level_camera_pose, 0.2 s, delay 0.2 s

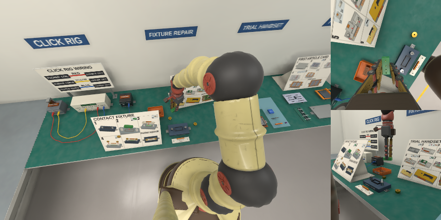R 70 774 462, -1 100 0, 58 0 -82, 23. Base. Camera 939, 0 87 50, 100 0 0
R518693366499600500558500418023 B500500500

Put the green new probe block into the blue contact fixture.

R528702346500600499525499403017
